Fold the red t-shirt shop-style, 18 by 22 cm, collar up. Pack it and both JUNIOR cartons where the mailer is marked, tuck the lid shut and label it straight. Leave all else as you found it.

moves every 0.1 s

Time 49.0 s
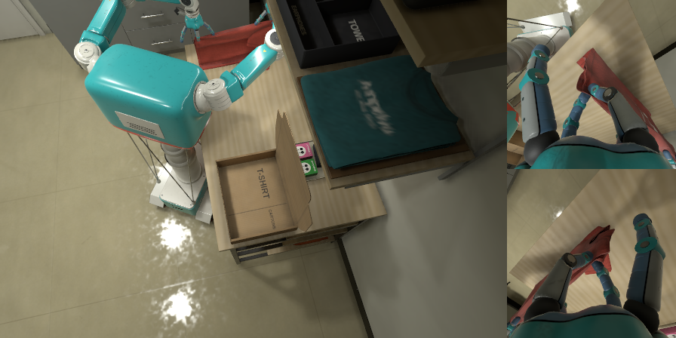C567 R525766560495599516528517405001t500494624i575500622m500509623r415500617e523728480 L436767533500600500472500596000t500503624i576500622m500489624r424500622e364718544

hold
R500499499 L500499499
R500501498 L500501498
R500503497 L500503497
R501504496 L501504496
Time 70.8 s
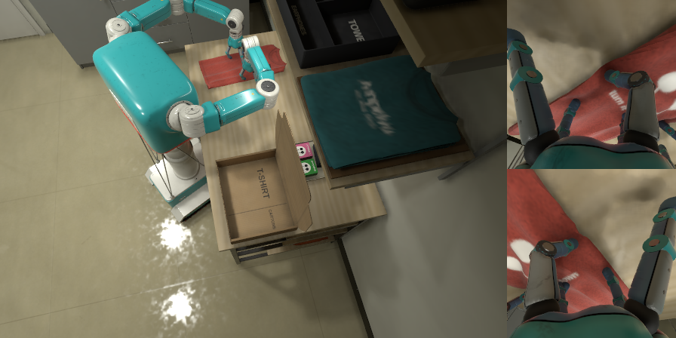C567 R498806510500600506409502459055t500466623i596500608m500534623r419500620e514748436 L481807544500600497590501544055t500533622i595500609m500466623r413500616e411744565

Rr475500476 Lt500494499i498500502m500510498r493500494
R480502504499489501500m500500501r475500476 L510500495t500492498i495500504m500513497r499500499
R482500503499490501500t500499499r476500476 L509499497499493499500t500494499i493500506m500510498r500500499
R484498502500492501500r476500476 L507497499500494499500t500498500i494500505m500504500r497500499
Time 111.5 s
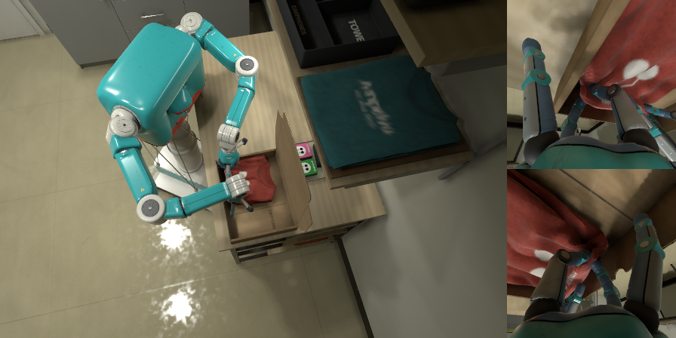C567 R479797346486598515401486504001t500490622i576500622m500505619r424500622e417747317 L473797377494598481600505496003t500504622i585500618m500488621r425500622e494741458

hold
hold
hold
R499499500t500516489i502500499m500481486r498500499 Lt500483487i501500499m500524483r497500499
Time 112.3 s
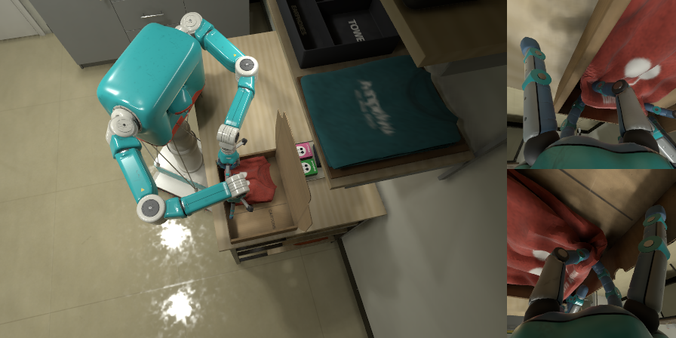C567 R479797346486598515401486504009t500487622i587500616m500509620r414500616e417747317 L473797377494598481600505496009t500510621i586500617m500488620r415500617e494741458

Ri506500495m500512502r492500494 Lt500510501r492500494
Rt500497500m500505501 Lt500503500i505500495m500496501r496500496
Ri502500498m500501500 Lr497500497
Rt500501500 L500498500t500497499i502500498m500505498
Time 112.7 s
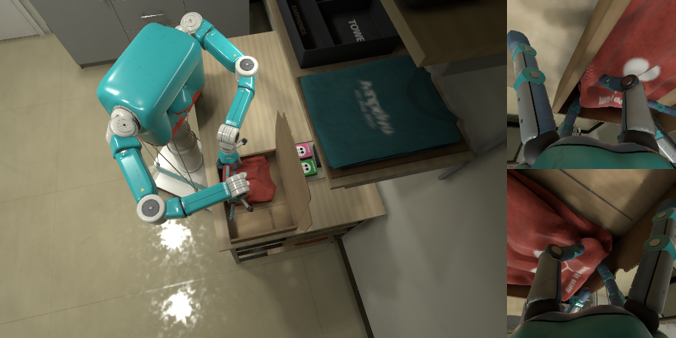C567 R479797346486598515401486504031t500477623i595500609m500522623r405500610e417747317 L473797377494598481600505496032t500523623i593500611m500477623r407500612e494741458

R500498501 Lt500493498i501500499m500511496r499500499
Lt500490496i498500502m500516493r502500501
R500497500 L500497501i496500503r504500503
R500496500 L500496501t500505502i503500497m500493503r498500498
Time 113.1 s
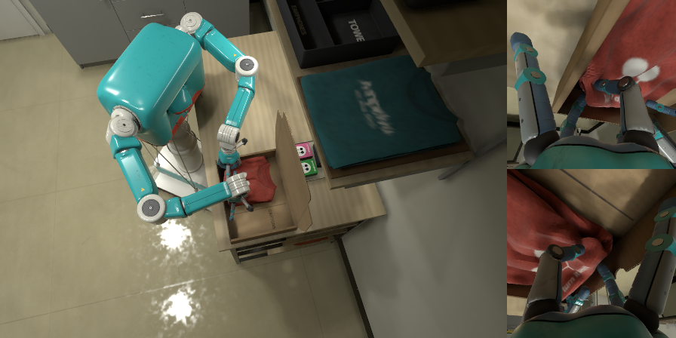C567 R480797346486598515401485504030t500478623i596500609m500522623r404500609e417747317 L473797377494598481600505496011t500514620i591500613m500490618r411500615e494741458

R500496500 L500496501r494500495
R500496501 L500496500i506500495m500486506
R500495501 L500496500m500494502r494500495
R500495501 L500495501i502500498
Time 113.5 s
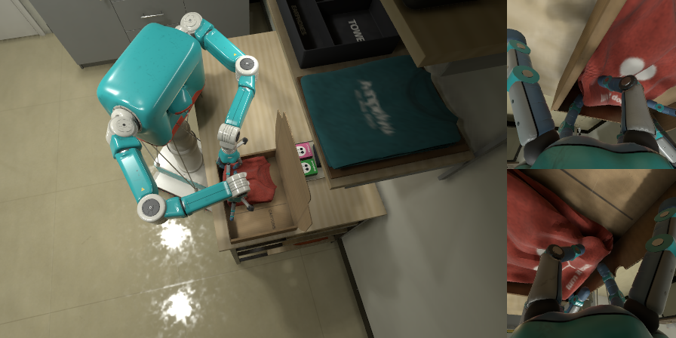C567 R480796346486598515401486504030t500478623i596500609m500522623r404500609e417746318 L474796377494598481600506496030t500522623i596500609m500478623r409500613e494740458

R500495500 L500495501
R500494500 L500494500
R499494500 L499494500
R499493500500500499500 L499493501
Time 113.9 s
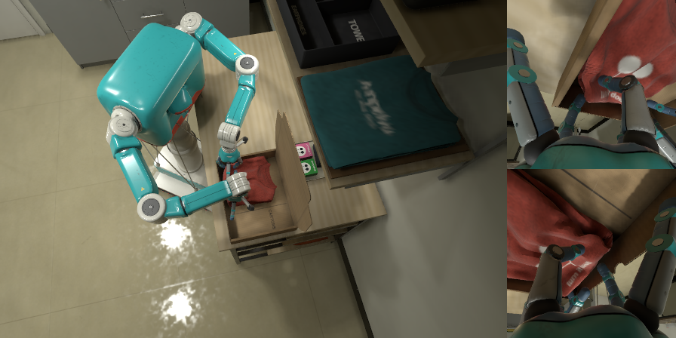C567 R480794346486598515401486504030t500478623i596500609m500522623r404500609e418745318 L474794377494598481600505496030t500522623i596500609m500478623r409500613e494739458

R499491501 L499491501500500499500
R500489501500500498500 L499489501
R500487500500500498500 L499487501501500498500
R500486499501500498500 L500486501501500497500
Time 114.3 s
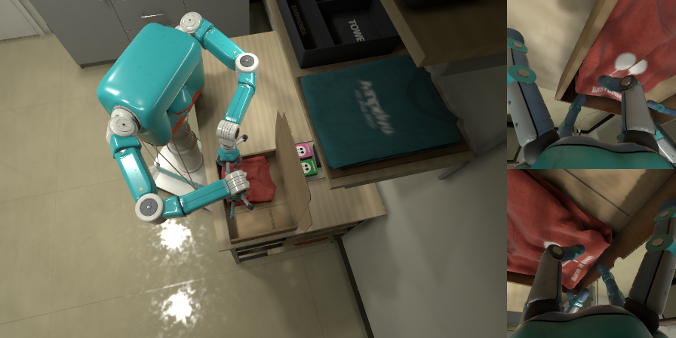C567 R480790346489598515401488504030t500478623i596500609m500522623r404500609e417744317 L474790378496598481600504496030t500522623i596500608m500478623r409500613e494736458

R501485498501500498500 L500485501
R502483496500500497500 L500484502501500498500
R503481494499500497500 L501481503502500497500
R503481492499500497500 L502481503502500497500
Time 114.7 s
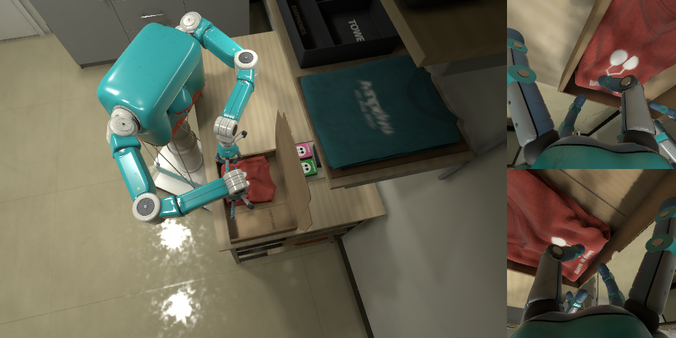C567 R481784345492598516400491504030t500478623i596500609m500522623r404500609e416740316 L474785378499598483600501496030t500522623i596500608m500478623r409500613e494732458

R504481491499500497500 L503481503502500497500
R505483490499500497500 L502483504502500498500
R505486489499500497500 L501485505502500498500
R505488489 L501488506
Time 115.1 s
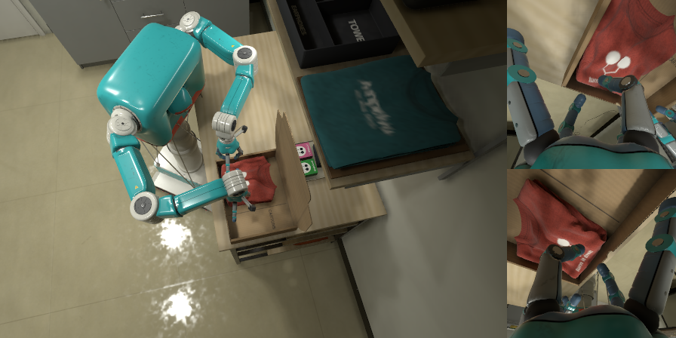C567 R484777340497599514400496504030t500478623i596500609m500522623r404500609e416737316 L476777380503599486600497496030t500522623i596500608m500478623r409500613e493727458

R504490490499500499500 L501490507501500500500
R505492490 L501492509
R505493489498500500500 L500493510501500500500
R505494488 L500494511502500500500
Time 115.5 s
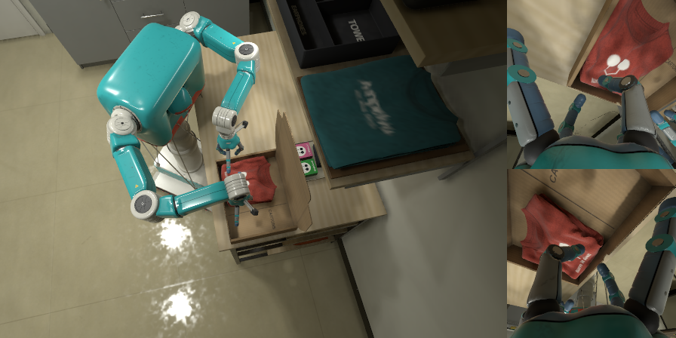C567 R486774335498599513400497504030t500478623i596500609m500522623r404500609e417735317 L477774383503599487600497496030t500522623i596500608m500478623r409500613e495725460

R504494487 L500495513
R504495487499500500500 L499496513501500500500
R504496488 L499496513
R503497490499500499500 L499497510501500500500
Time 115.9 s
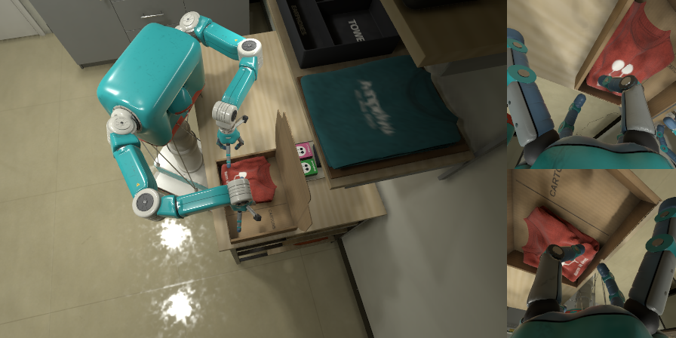C567 R489772329497599511400497504030t500478623i596500609m500522623r404500609e419734318 L477772389503599489600497496030t500522623i596500608m500478623r409500613e498724464

R502498493 L499498507
R501499496499500500500 L499499504
hold
hold
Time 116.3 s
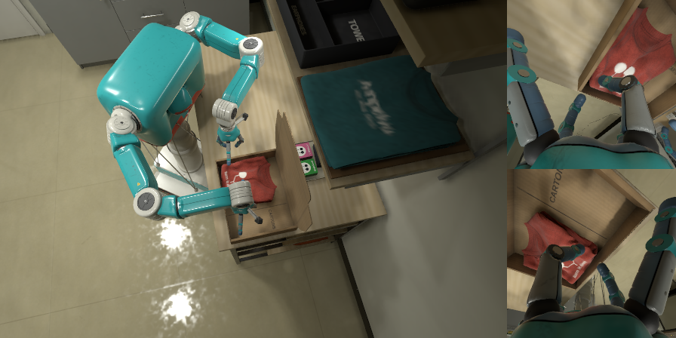C567 R489772327498599510400497504030t500478623i596500609m500522623r404500609e419734318 L477772391503599490600497496030t500522623i596500608m500478623r409500613e499724465

hold
R499498500500501500500t500506500m500496500 L499498501
R500498501500502500500 L499498503
R502498501500504500500t500506500m500496500 L500498504501499501500
